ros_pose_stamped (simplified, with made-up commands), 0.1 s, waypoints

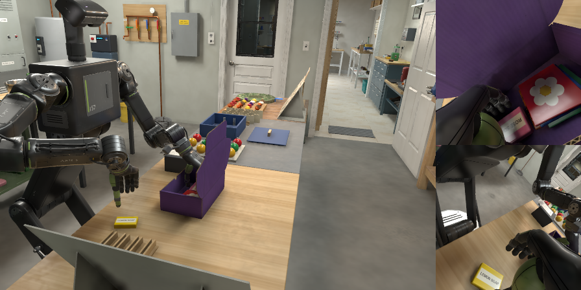R 317 -238 105, 0 1 -100, -35 94 1, 68, tips 15 5 125, 21 88 125, 4 88 125, -13 89 122, -27 89 109. L 470 52 25, 0 0 -100, -100 4 0, 63, tips 15 -7 125, 21 -85 126, 4 -85 126, -13 -85 122, -27 -94 108. Base. Camera 853 -1035 617, -26 90 -34, 96 28 3
right_pose: {position: {x: 0.3171, y: -0.2375, z: 0.1046}, orientation: {x: -0.177, y: 0.984, z: 0.003, w: 0.001}}
right_gripper: {position: 0.0683}
right_thumb: {thumb_x: 0.0150, thumb_y: 0.0049, thumb_z: 0.1246}
right_index: {index_x: 0.0215, index_y: 0.0884, index_z: 0.1254}
right_middle: {middle_x: 0.0037, middle_y: 0.0882, middle_z: 0.1252}
right_ring: {ring_x: -0.0126, ring_y: 0.0887, ring_z: 0.1217}
right_little: {little_x: -0.0271, little_y: 0.0892, little_z: 0.1092}
left_pose: {position: {x: 0.4699, y: 0.0516, z: 0.0253}, orientation: {x: 0.692, y: -0.722, z: -0.001, w: 0.001}}
left_gripper: {position: 0.0629}
left_thumb: {thumb_x: 0.0152, thumb_y: -0.0067, thumb_z: 0.1245}
left_index: {index_x: 0.0213, index_y: -0.0846, index_z: 0.1258}
left_middle: {middle_x: 0.0037, middle_y: -0.0846, middle_z: 0.1255}
left_ring: {ring_x: -0.0125, ring_y: -0.0854, ring_z: 0.1217}
left_little: {little_x: -0.0275, little_y: -0.0937, little_z: 0.1075}
base: {forward: 0.0000, left: 0.0000, turn_left: 0.000}

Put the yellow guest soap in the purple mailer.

right_pose: {position: {x: 0.3174, y: -0.2375, z: 0.1047}, orientation: {x: -0.177, y: 0.984, z: 0.003, w: 0.003}}
right_gripper: {position: 0.0675}
right_thumb: {thumb_x: 0.0152, thumb_y: 0.0054, thumb_z: 0.1245}
right_index: {index_x: 0.0214, index_y: 0.0886, index_z: 0.1254}
right_middle: {middle_x: 0.0037, middle_y: 0.0884, middle_z: 0.1252}
right_ring: {ring_x: -0.0126, ring_y: 0.0889, ring_z: 0.1217}
right_little: {little_x: -0.0275, little_y: 0.0912, little_z: 0.1084}
left_pose: {position: {x: 0.4702, y: 0.0511, z: 0.0257}, orientation: {x: 0.692, y: -0.722, z: -0.001, w: 0.001}}
left_gripper: {position: 0.0607}
left_thumb: {thumb_x: 0.0152, thumb_y: -0.0086, thumb_z: 0.1246}
left_index: {index_x: 0.0212, index_y: -0.0853, index_z: 0.1257}
left_middle: {middle_x: 0.0038, middle_y: -0.0852, middle_z: 0.1255}
left_ring: {ring_x: -0.0125, ring_y: -0.0862, ring_z: 0.1215}
left_little: {little_x: -0.0275, little_y: -0.0888, little_z: 0.1091}
base: {forward: 0.0003, left: 0.0000, turn_left: 0.000}
